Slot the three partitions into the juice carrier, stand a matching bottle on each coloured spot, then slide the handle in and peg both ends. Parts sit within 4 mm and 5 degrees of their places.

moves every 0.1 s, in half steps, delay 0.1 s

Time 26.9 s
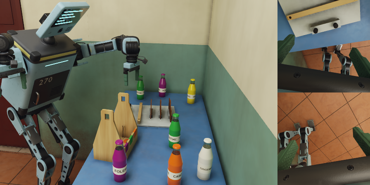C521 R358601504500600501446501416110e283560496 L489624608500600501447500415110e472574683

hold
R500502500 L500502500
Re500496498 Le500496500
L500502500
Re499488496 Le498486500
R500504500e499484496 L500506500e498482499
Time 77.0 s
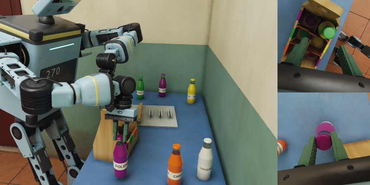C521 R480630458493597477404500529028e416575431 L462619506499598479400500504061e490545584

R546424555e550444544 L544454594508504499500e506470596
R547434573e554434556 L545466600508504499500e501476601
R540442583500498498500e549440563 L545474602508504501500e495486604
R519454592e540450558 L546480604508504501500e491496605
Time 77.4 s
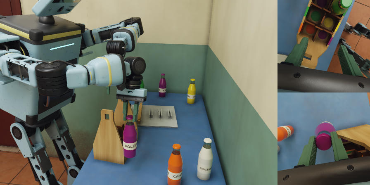C521 R490615471493597477404500529028e426563440 L472610526498599483400500507061e492539606

R499462593e528456548 L548486604508504499500e485500602
R467472583e512460524 L546494604510504498500e480508599
R440474565e496460499 L546496604510504498500e475510595
R427484538e487472480 L546500604508504499500e469514592
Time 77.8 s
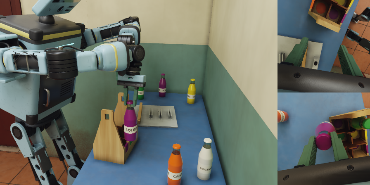C521 R486608490494597477404501528028e432554449 L482607549498599489400499510061e489539628

R432492515e483488472 L548504604508504499500e466518587
R456500503 L548506604510504498500e463520581
R484508501 L548508604510504498500e460524576
R498508500 L548512604510504498500e459524568
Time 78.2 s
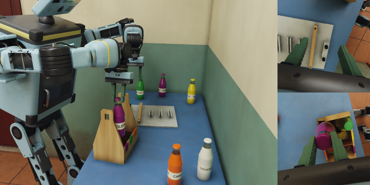C521 R475608493494597477404500528028e430550445 L492608572499600495401499513061e481543648

L548514604510504498500e458522562
L548516604510504498500e457524558
L548518604510504498500e460528549
L548518604508504499500e459520543
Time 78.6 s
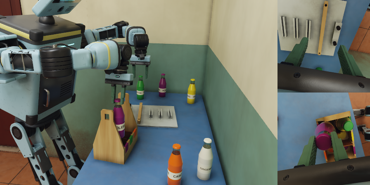C521 R475609493493597477404500528028e430551445 L502611594499600501401499516061e472549662

L546520604508504499500e462520537
L547520602510504496500
L545524602510504498500
L547520602508504497500
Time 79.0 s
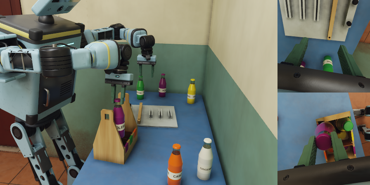C521 R475609493493597477404500528028e429551445 L512616617500600507402499519061e463554671

L548520604508504497500
L545522602510504496500
L545522602510504498500
L547522602508504499500
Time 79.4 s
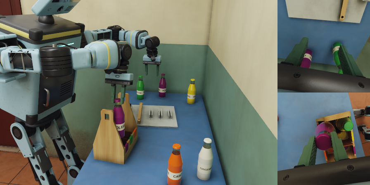C521 R475608493494597477404500528028e429551445 L522620639502599513403499522061e458557675

L547522602508504497500
L545520602508504497500
L545518602508504497500
L547518602508504497500e516494489
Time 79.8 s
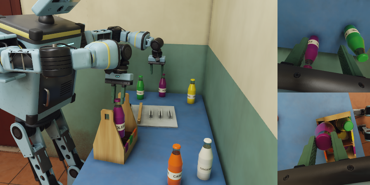C521 R475608493494597477404500528028e429551445 L532625662503598518403498525061e458558675

L549518601508504497500
L549512601506504497500
L544512594506504497500
L534510571506502497500
